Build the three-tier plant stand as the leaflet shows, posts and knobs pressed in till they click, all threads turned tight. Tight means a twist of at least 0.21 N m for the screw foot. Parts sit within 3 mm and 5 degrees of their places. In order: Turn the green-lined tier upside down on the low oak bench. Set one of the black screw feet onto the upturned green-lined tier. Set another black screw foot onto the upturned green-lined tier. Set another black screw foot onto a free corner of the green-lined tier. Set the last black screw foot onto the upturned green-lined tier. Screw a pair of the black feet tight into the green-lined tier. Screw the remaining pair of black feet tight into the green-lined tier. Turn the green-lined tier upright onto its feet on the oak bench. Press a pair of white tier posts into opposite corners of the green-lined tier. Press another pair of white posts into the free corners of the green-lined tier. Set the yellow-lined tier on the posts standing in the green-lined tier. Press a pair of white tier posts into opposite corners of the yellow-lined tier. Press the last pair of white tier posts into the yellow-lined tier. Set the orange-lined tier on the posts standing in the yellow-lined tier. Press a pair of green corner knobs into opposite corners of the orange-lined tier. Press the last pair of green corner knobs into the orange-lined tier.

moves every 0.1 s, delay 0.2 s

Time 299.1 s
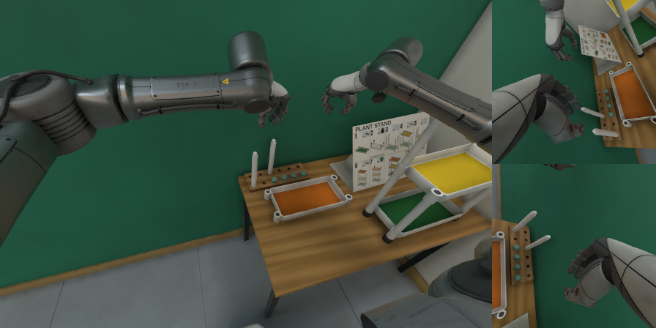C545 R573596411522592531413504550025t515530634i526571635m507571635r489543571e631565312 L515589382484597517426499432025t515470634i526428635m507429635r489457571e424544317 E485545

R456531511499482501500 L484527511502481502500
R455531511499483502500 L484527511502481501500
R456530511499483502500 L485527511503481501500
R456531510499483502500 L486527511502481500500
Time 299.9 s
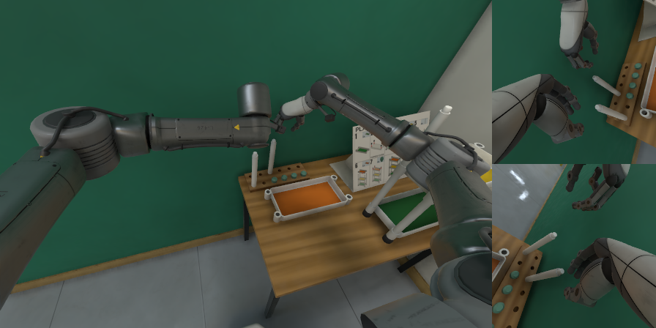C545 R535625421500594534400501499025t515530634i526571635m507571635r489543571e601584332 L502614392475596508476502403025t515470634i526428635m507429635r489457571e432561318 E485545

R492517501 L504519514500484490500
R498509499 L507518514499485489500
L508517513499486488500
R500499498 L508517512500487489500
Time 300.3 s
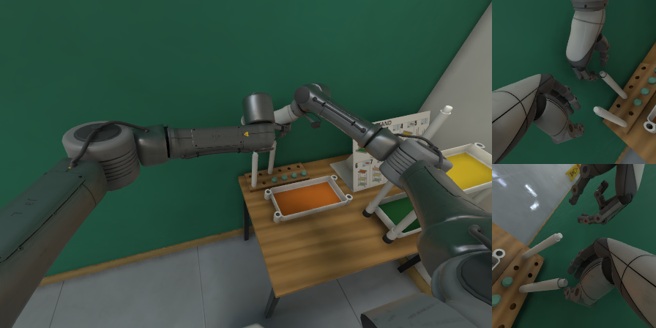C545 R528634423497594533400500490025t515530634i526571635m507571635r489543571e595587334 L504623398485599503500503400025t515470634i526428635m507429635r489457571e440567317 E485545

L506518510500489491500
L504518506500493494500
L502516502
L500509499
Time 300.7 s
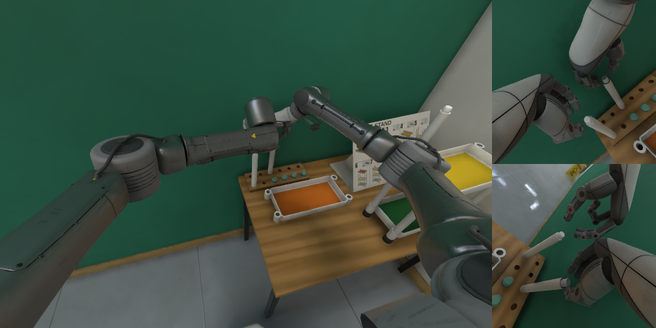C545 R528634423497594534400500490025t515530634i526571635m507571635r489543571e595587334 L507631403499600499518499402025t515470634i526428635m507429635r489457571e447573316 E485545

L499503498501500500500
hold
hold
hold
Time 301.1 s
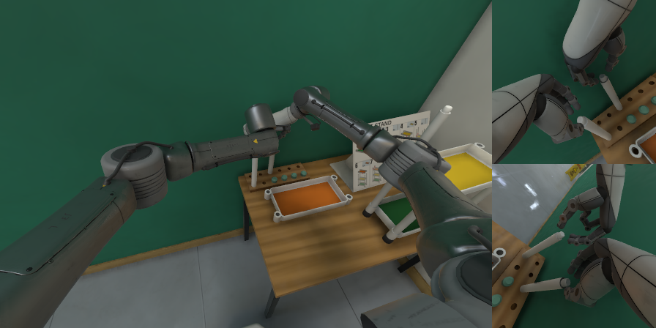C545 R528634423497594534400500490025t515530634i526571635m507571635r489543571e595587334 L508634404500600500519500402025t515470634i526428635m507429635r489457571e448575315 E485545

hold
R499498500
hold
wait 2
R499505499 L499505498
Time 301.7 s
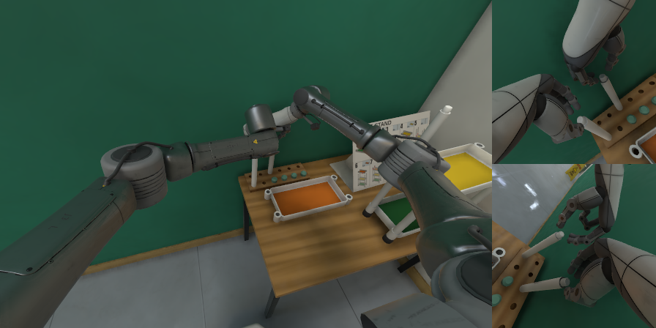C545 R528634423497594534400500491025t515530634i526571635m507571635r489543571e595587334 L508634404500600500519500402025t515470634i526428635m507429635r489457571e448575315 E485545

R499512499500500501500 L499512497e506501500
R499517498 L499517497e505497500
R499516498i500499500m500498500 L499516498m500502500e507496501
R499514498t500503501i500496500m500495500 L499514498t500497500i500504500m500505500e508499500
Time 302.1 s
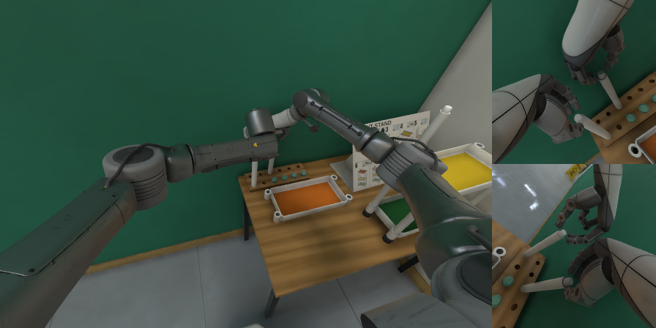C545 R528639423496594533400499490025t515530634i526571635m507571635r489543571e594589334 L508639403500600500519500402025t515470634i526428635m507429635r489457571e448575315 E485545

R499511498 L500511498e508500499
R499506498t501504500i500496500m500495500 L500506498m500505500e507498500
Rt501505500i500496500m500495500 Lt500497500i500504500m500505500e505496500
R499499499t500501500i500501500m500499500 L499499498t500502500m500505500
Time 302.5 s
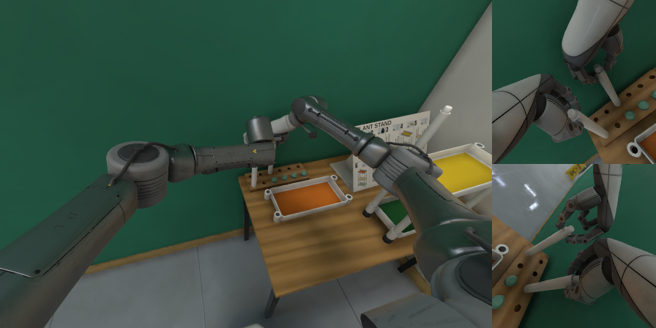C545 R527644423496594533400499490019t516532635i526568635m507567635r489543571e593591333 L508644403500600500519500402019t516468634i526432635m507434635r489457571e449574315 E485545

Rt501511497i499496499m500496498r500500499 Li500504500m500499499e505495501
Rt502522492i498491497m499491495r500500497 Lt500494499i499501500m500502499
Rt503529488i498486495m499487493 Lt502481495i499504498m500506497r500499498e506495501
R500499499t503527490r500500497 Lt503473491i498509496m499512495r500500497
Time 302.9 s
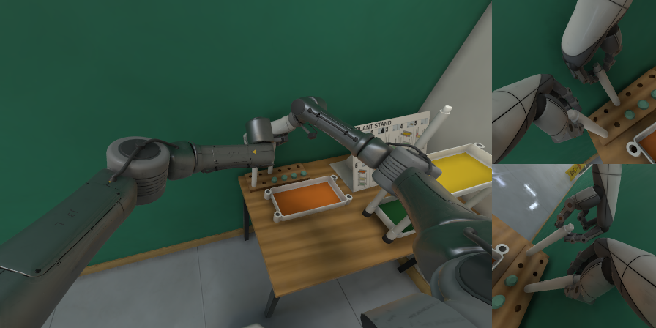C545 R527644423496594533400499490016t516535634i526567635m507566635r489543570e593591333 L508644403500600500519500402018t515469634i526435635m507435635r489457571e449571316 E485545

R500497499t502526490i498485495m499486494r500500497 L499497498t502481494i498508497m499510496r500500497
R499489498t502526490r500500497 L499488498t501483495i498510497r500500497
R499478499t502527489i497486495r500501497 L499477498t501483495m500510496r500500497
R501468499t502527489m500487494r500501497 L499468497t501481494r500500497
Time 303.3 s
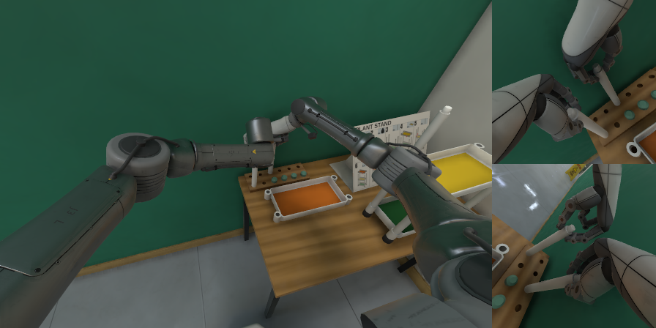C545 R527643423496594533400499490014t516535634i526566635m506565635r489543566e593591333 L508643403500600500519500402014t516466634i525433635m506437635r489457568e449570316 E485545

R502462499t502527489r500501497 L498463494t501481494r500499497e492477505
R506457499t502526490r500501497 L496458488t501480493m500510495r500499497e485472505
R509452499t502526490 L495453483t501479492i498511496m499511494r500499497e479470503
R512447499t502527490r500501499 L493449478t502476491i498513496m499512494r500499497e478469503
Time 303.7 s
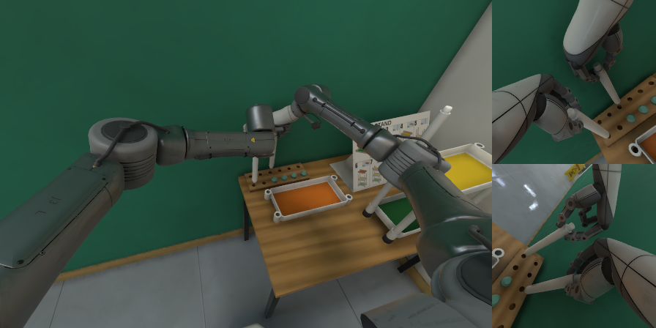C545 R528629423496594534400499491014t516535634i526567635m506565635r489545562e596585335 L507629401500600501519501402014t516466634i526434635m507437635r489456564e443560318 E485545

R513443500t502527490r500502499 L493447475t502475490i498513495m499513493e478467501
R515442500t502527490e500484505 L492445473t502475491m500513494r500499499e479466499
R515442500t502527489e503469507 L492445473t502475491i497514495r500499499e481467498
R515443500t502527489 L492445474t501475491e483466496
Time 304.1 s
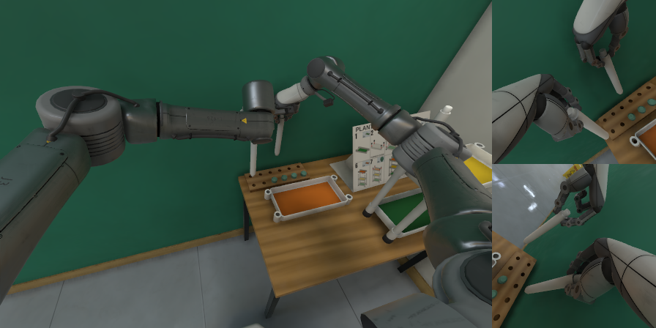C545 R534606424496594534400499490014t516535634i526567635m506565635r489547560e600575336 L505608392500600501519501402013t516465633i526434635m506437635r489455561e433546319 E485545

R515440501t502527489 L492444474t501475491
R514443499t502527490 L493445473t501475491
R515442501t501526490 L492444474t501475491
R513448500t501526490 L492445474t501475491e490466491
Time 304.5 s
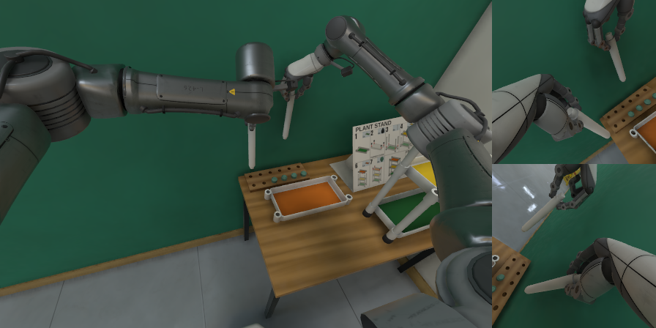C545 R541583425496594534400499491014t516535634i526567635m506565635r489547560e602562338 L502586382500600501519501402013t516465634i526434635m506437635r489454560e425532316 E485545

R512453500t501527490 L492445474t501475491
R508464499t501527490 L494449475t501476491
R505474499t501527490 L494455478t501476491
R502487499t501527489 L495466483t501476491
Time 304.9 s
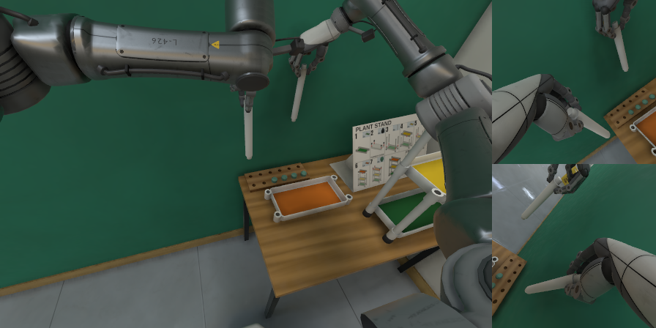C545 R546565425496594534400499490014t516535634i526566635m506565635r489547560e600551340 L500564372500600501519501402013t516465634i526434635m506437635r489454560e420519312 E485545

Rt501527489 L496476488t501476491
Rt501527489 L498487494t501476491
Rt501526490 Lt501476491
Rt501526490 L500498498t501476491
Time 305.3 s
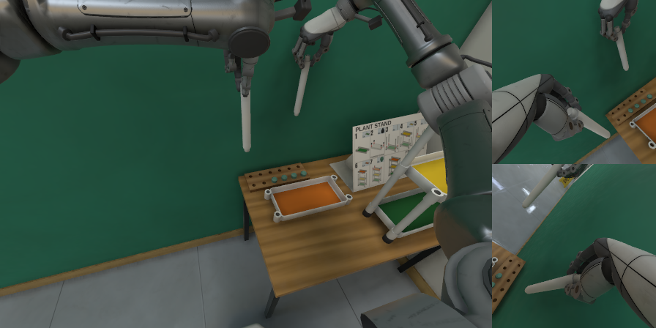C545 R547562425496594533400499490014t516535634i526567635m506565635r489547560e599549340 L498554367500600500519500402013t516465634i526434635m506437635r489454560e419513310 E485545

Rt501526490 Lt501476491
Rt501526490 L499499498t500476491
Rt500526490 Lt500476491
Rt500526490 Lt500476491
Rt500526490 Lt500476491
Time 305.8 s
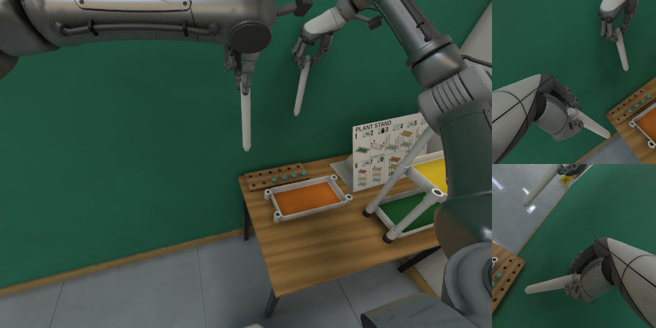C545 R547562425496594533400500490014t516535634i526567635m506565635r489547560e599549340 L498554367500600500519500402013t516465634i526434635m506437635r489454560e419513309 E485545

Rt500526490 Lt500476491
Rt500526490 Lt500476491
Rt500526490 Lt500476491
Rt500526490 Lt500476491
Rt500526490m500488494 Lt500476491 B500498497
Rt500526490 Lt500476491 B501491487
Rt500526490 Lt500476491 B502480471
Rt500526490 L504500499t500476491 B503469456
Rt500526490 Lt500476491 B503460443
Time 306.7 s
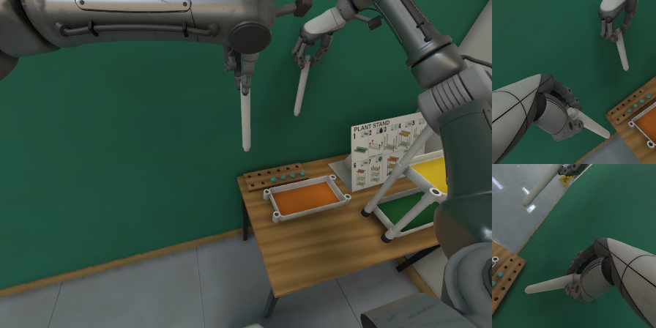C545 R547561425497594534400500490014t516535634i526567635m507565635r489547560e604549340 L499554367500600500519500402013t516465634i526434635m506437635r489454560e423513312 E485545

Rt500526490 Lt500476491 B503453434
Rt500526490 Lt499476491 B503448427
Rt499526490 Lt499476491 B503446424
Rt499526490 Lt499476491 B502447423
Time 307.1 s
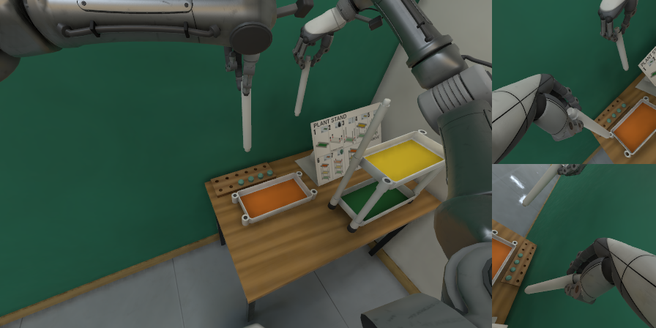C545 R547562425497594533400500491014t516535634i526567635m507565635r489547560e606549338 L499554367500600500519500402013t516465634i526434635m506437635r489454560e425513312 E485545

Rt499526490 Lt499476491 B502449427
Rt499526490 Lt499476491 B503454434
Rt499526490 Lt499476491 B503461444
Rt499526490 Lt499476491 B502471457
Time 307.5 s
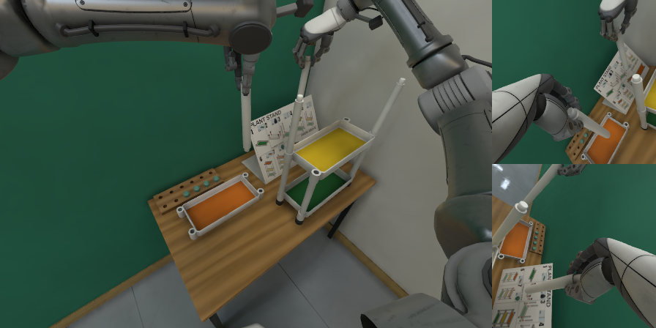C545 R546562425496594533400499490014t516535634i526567635m507565635r489547560e604549338 L498554367500600500519500402013t516465634i526434635m506437635r489454560e422513312 E485545

Rt499526490 Lt499476491 B501481472
Rt499526490 Lt499476491
Rt499526490 Lt499476491
Rt499526490 Lt499476491
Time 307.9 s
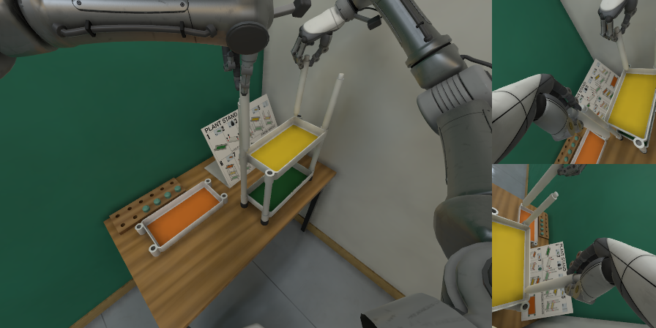C545 R545562425496594533400499490014t516535634i526567635m507565635r489547560e598549339 L497554367499600500519500402013t516465634i526434635m506437635r489454560e416513309 E485545

Rt499526490 Lt499476491
R504500499t499526490 Lt499476491
Rt499526490 Lt498476491
Rt499526490 Lt498476491
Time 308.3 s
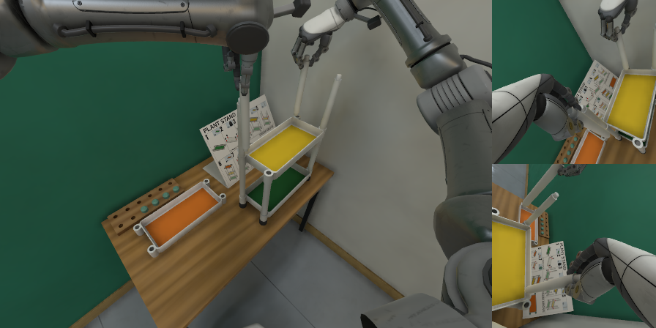C545 R547561425497594534400500490014t516535634i526567635m507565635r489547560e600549340 L498554367500600500519500402013t516465634i526434635m506437635r489454560e420513310 E485545

Rt499526490 Lt498476491
Rt499526490 Lt498476491
Rt499526490 Lt498476491
Rt499526490 Lt498476491
